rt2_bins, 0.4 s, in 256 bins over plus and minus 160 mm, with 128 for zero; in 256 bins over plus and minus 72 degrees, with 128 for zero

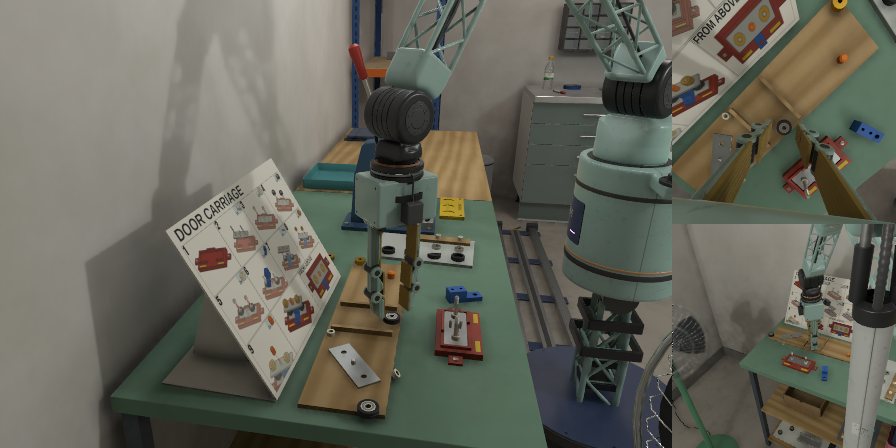R 577 599 853, 0 0 -100, -79 -61 0, 48. Base. Camera 505 1465 1338, 19 -91 -36, -98 -20 -1

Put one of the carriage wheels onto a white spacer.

0 128 128 122 128 128 128 185 128 128 128
